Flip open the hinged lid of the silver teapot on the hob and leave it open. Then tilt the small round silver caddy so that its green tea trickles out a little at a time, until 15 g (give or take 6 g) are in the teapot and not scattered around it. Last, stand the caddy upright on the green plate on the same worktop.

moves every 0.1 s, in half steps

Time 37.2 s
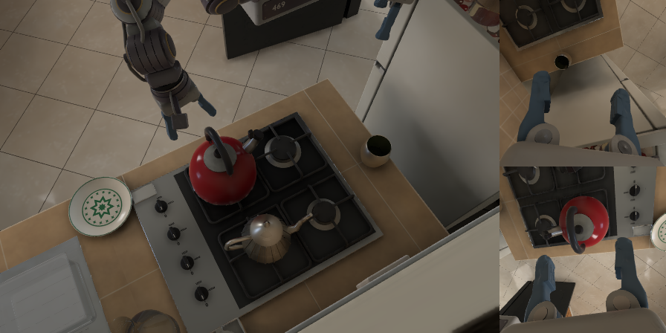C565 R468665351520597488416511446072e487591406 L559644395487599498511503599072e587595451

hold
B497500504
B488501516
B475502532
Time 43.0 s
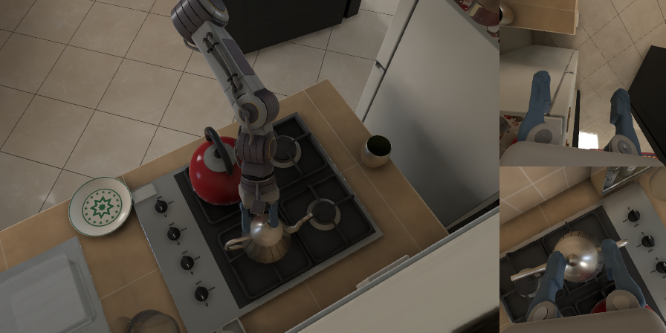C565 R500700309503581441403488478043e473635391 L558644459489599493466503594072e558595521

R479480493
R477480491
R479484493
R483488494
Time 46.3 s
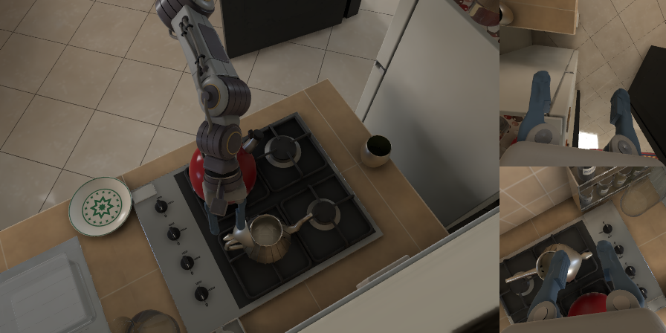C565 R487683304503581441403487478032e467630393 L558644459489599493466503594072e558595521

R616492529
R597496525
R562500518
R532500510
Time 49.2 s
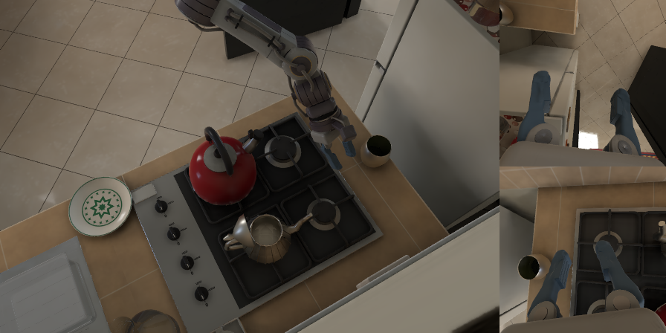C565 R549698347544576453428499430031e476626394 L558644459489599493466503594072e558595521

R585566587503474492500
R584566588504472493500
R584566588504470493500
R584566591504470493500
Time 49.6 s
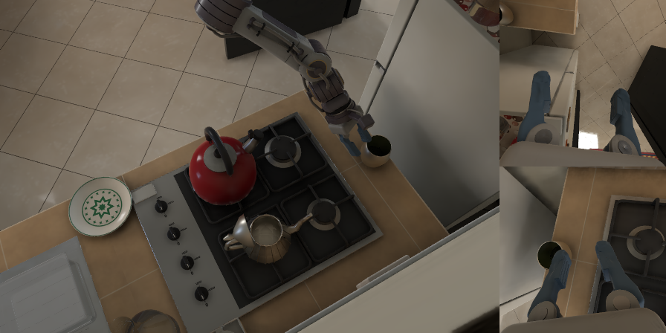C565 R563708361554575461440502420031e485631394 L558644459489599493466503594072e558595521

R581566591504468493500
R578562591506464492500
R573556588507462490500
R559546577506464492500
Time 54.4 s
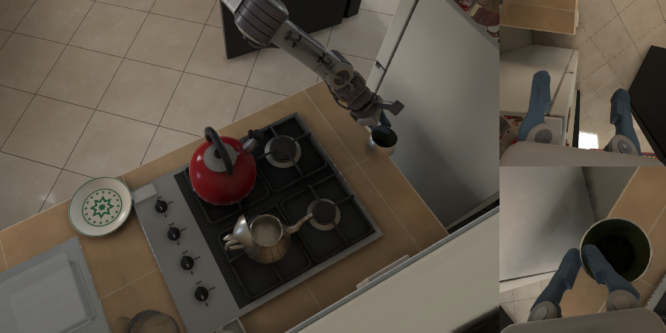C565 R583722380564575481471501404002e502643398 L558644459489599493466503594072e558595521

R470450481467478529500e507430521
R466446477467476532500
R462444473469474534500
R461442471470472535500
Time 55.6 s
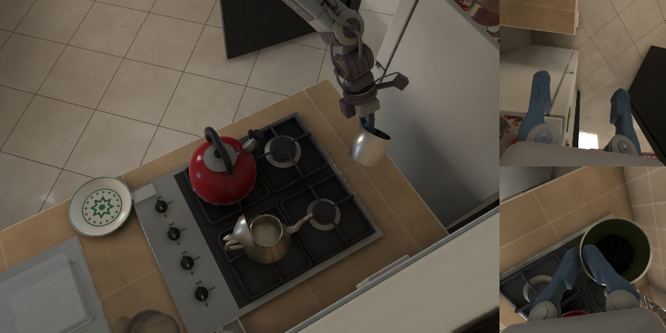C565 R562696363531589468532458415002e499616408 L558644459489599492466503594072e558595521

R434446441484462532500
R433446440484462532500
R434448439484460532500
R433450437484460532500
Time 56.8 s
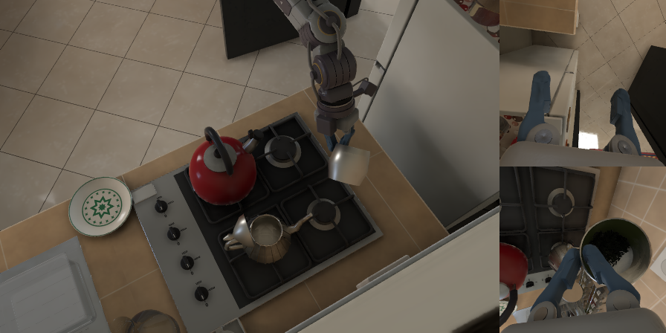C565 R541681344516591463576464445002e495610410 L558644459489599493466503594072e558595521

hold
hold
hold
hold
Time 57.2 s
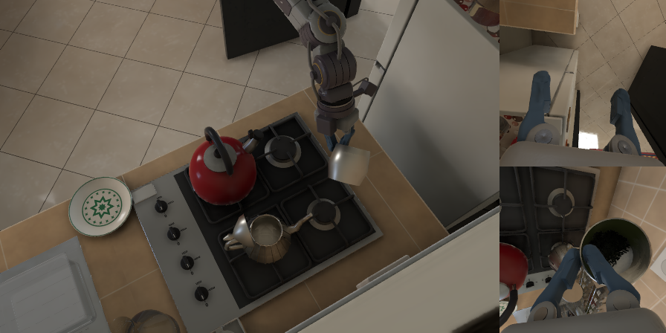C565 R541681344516591463575464445002e495610410 L558644459489599493466503594072e558595521

hold
hold
hold
R480490480494488511500
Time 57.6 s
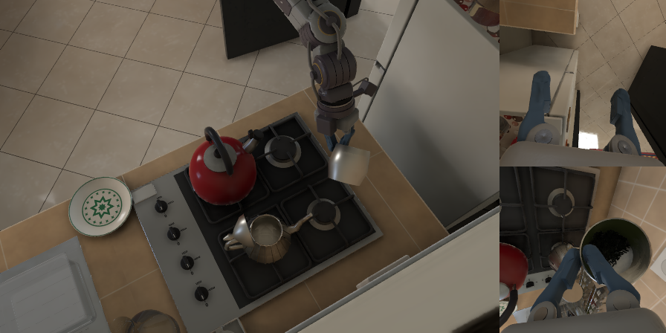C565 R541681344516591463576464445002e495610410 L558644459489599493466503594072e558595521

R459480459489476520500
R443472439484466527500
R437470433483464531500
R437474433483462531500
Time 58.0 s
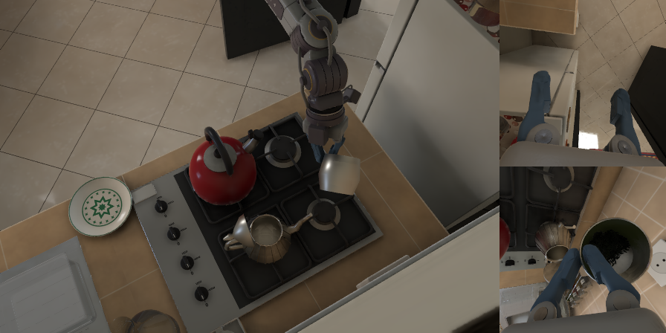C565 R532677335510590458588473462002e495610410 L558644459489599492466503594072e558595521

R437476436481464532500
R440482439481464535500
R443486439481466535500
R447490440483468537500
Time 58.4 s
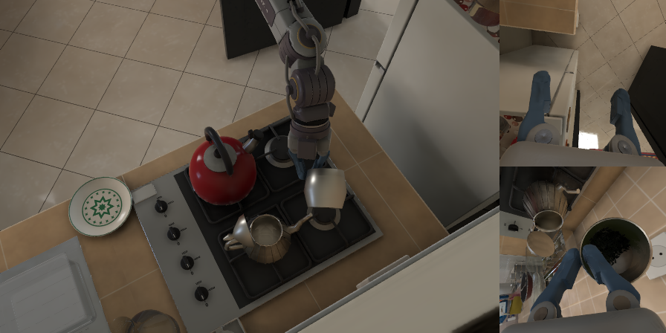C565 R523674325502587451598488483002e495612409 L558644459489599492466503594072e558595521

R448494442483468537500
R451498444483470539500
R452502449484472541500
R457506450485474542500
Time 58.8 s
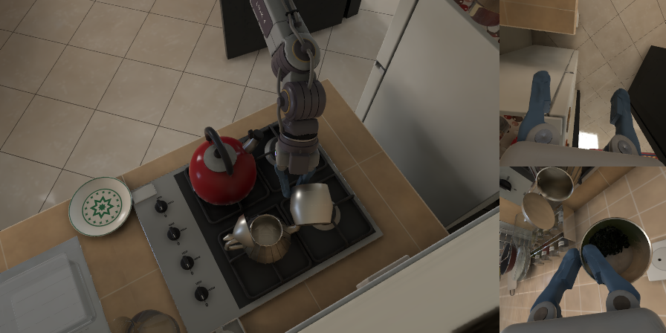C565 R515674316493582443600509500002e497617406 L558644459489599493466503594072e558595521

R459510453487474544500
R462514456488476545500
R465516459490478547500
R468520462491480548500
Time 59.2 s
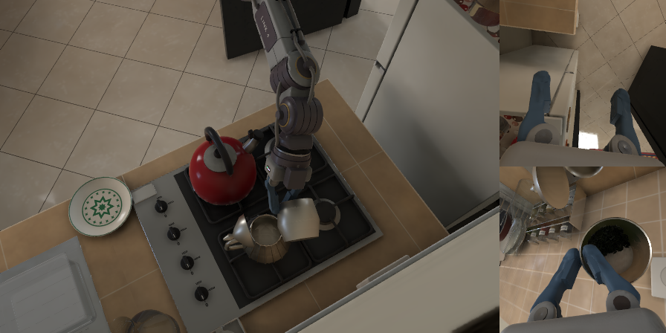C565 R508676309481575436593534512002e501624404 L558644459489599493466503594072e558595521

R471524464491480548500
R475528466494482548500
R478530469497484548500
R480534472501486550500
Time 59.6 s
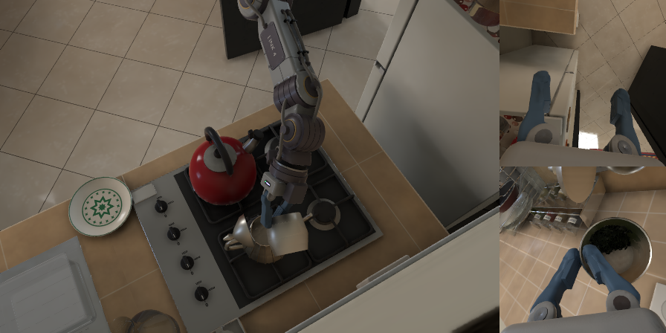C565 R504681303468566432579558519002e504634401 L558644459489599493466503594072e558595521

R482536476501488550500
R485536481495490544500
R487532487488492534500
R492524500473494518500
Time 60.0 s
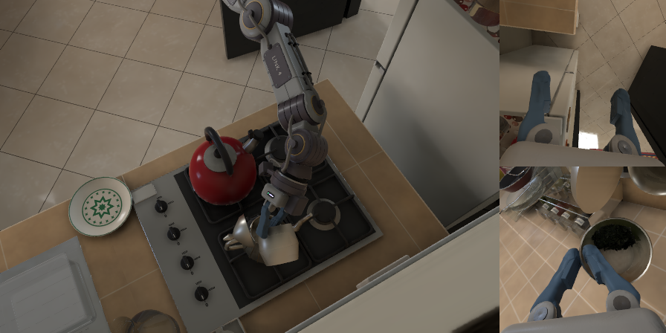C565 R502686300458555428562575521002e504646399 L558644459489599493466503594072e558595521

R493516510462498504500
R494510520453500495500
R494508525451500492500
R496506527449500491500
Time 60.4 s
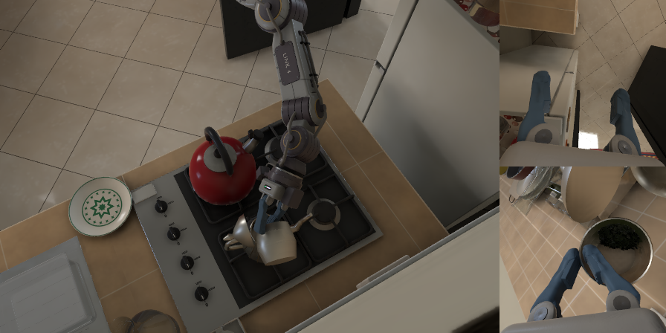C565 R501688303459537417564577502002e512647405 L558644459489599493466503594072e558595521

R496506527451500490500
R497504523456500490500
R496504518465500493500
R497502511476500496500
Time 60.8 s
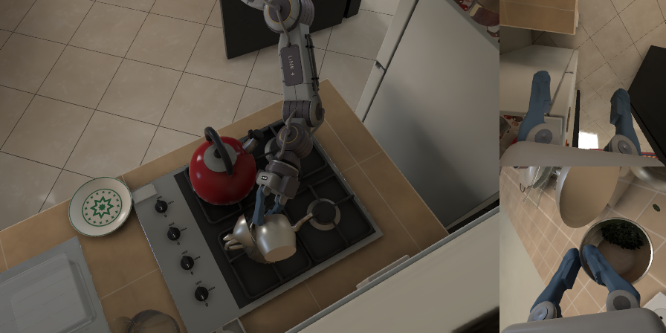C565 R500689307460518410568572485002e517650409 L558644459489599493466503594072e558595521

hold
hold
hold
hold
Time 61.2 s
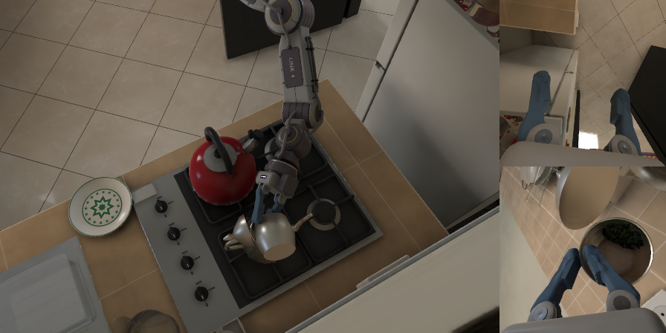C565 R500689307461515409568571482002e517652409 L558644459489599493466503594072e558595521

hold
hold
hold
hold
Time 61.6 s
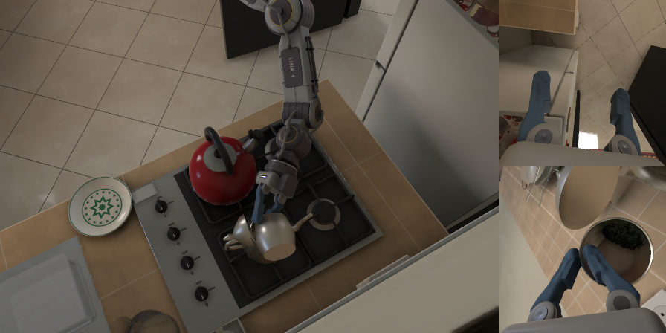C565 R500689307461515409568571482002e517652409 L558644459489599493466503594072e558595521

hold
hold
hold
R499500507486502497500
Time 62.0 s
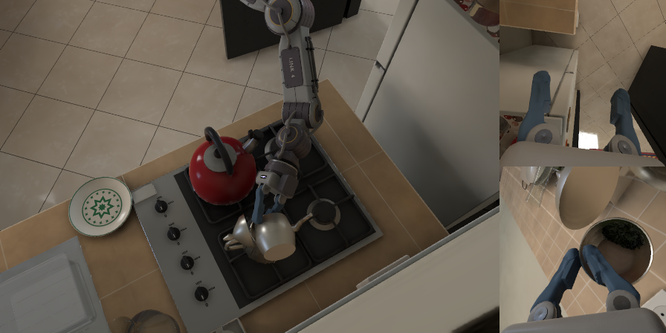C565 R500689307460515409568571482002e517652409 L558644459489599493466503594072e558595521

R497502514472502491500
R496504521459502490500
R496502521460502491500
R497500508483502497500
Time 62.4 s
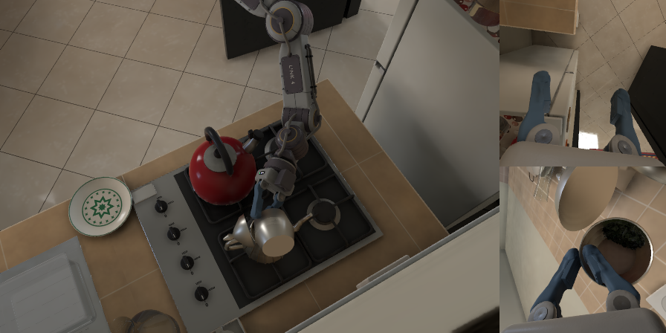C565 R499690310460500408571563468002e517659410 L558644459489599493466503594072e558595521

R500498494510500502500
R503496483531500506500
R504496479540500509500
R504498484531500506500
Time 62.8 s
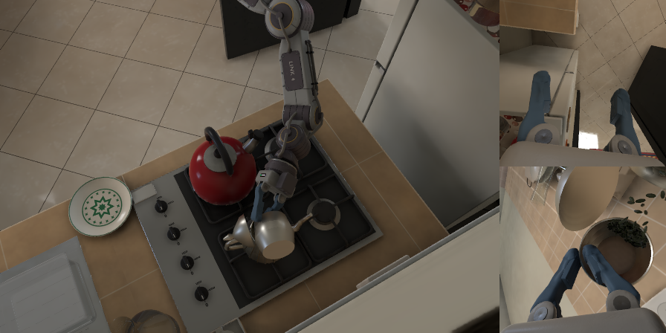C565 R500690308459512409569569478002e517655410 L558644459489599493466503594072e558595521

hold
hold
R500498500
R500498500
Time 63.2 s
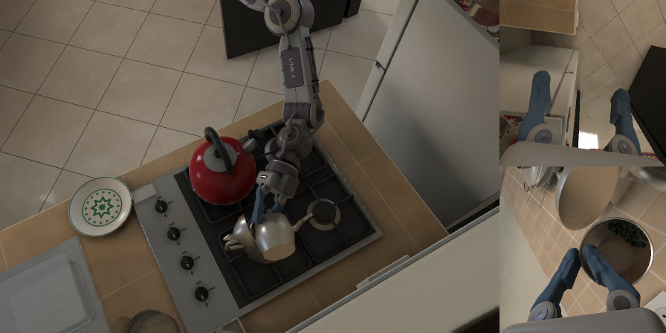C565 R500689307459516410568571482002e517652409 L558644459489599493466503594072e558595521

hold
hold
hold
hold
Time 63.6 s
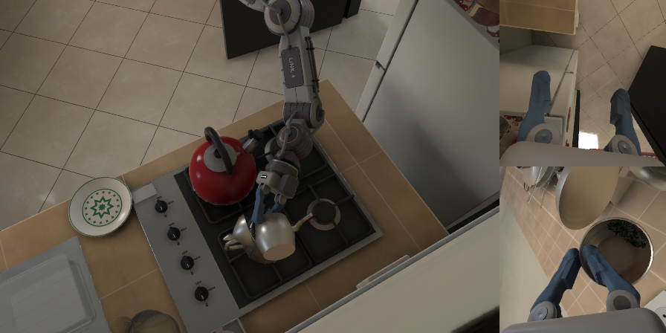C565 R500689307459516410568571482002e517652409 L558644459489599493466503594072e558595521

hold
hold
R499500507484500498500
R497502514469500494500
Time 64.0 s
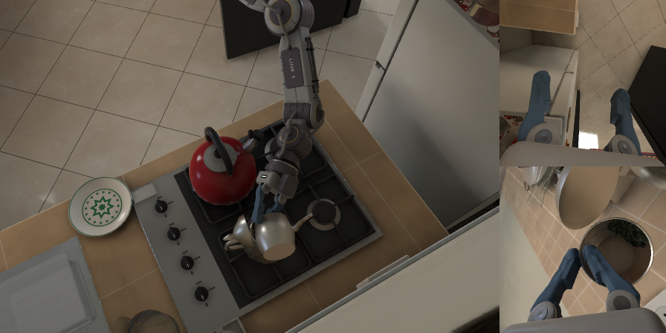C565 R500689307459513410569570479002e517653409 L558644459489599493466503594072e558595521

R494504523455500491500
R494504523456500490500
R498502510479500496500
R501498496508500503500e506490506
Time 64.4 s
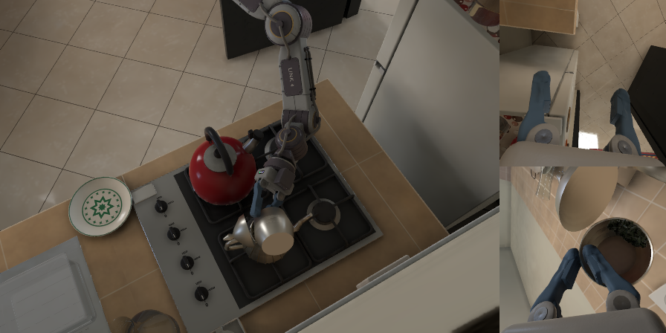C565 R499690310459497409571561467002e517661410 L558644459489599493466503594072e558595521

R503496483530500507500
R504496479540500509500
R503498486531500506500
R503498492
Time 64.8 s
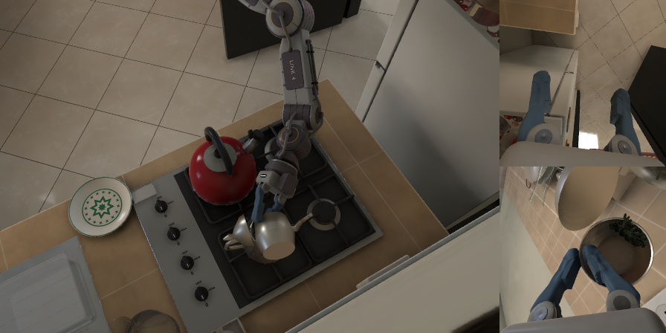C565 R500690308459512410568570479002e517655410 L558644459489599492466503594072e558595521

hold
hold
hold
hold
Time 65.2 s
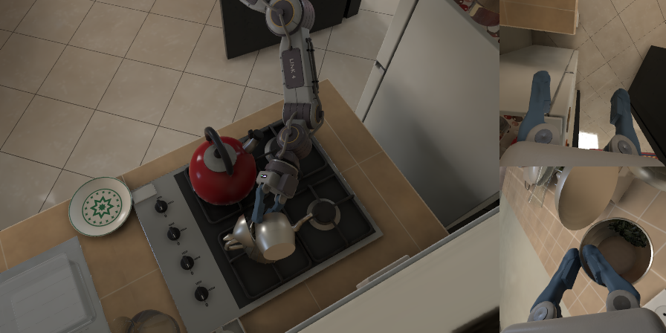C565 R500690307459514410568570480002e517654410 L558644459489599493466503594072e558595521

hold
hold
hold
R497500508484500496500
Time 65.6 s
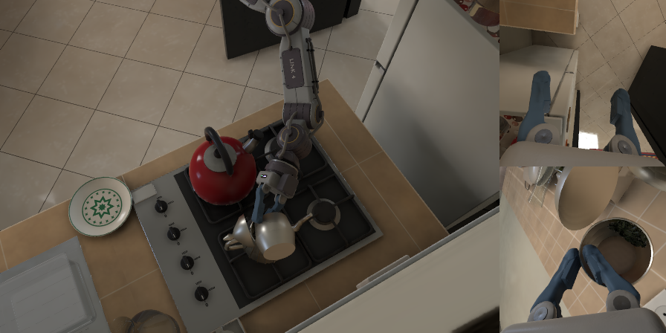C565 R500689307459514410568570480002e517654410 L558644459489599493466503594072e558595521

R496500516468500493500
R494502523453500490500
R496504524453500490500
R498502510479500496500
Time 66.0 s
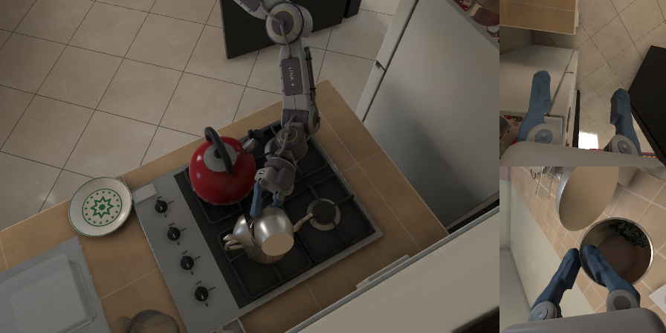C565 R499690311459495409572560465002e517661411 L558644459489599493466503594072e558595521

R501500496507500501500
R503496483530500507500
R504496479540500509500
R503498486531500506500
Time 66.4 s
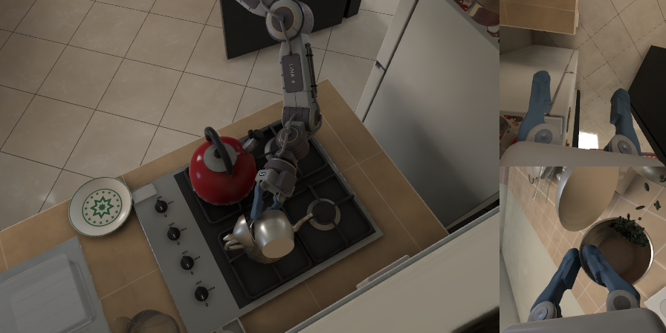C565 R499690309459507409569567474002e517658410 L558644459489599493466503594072e558595521

R503498492
hold
hold
hold
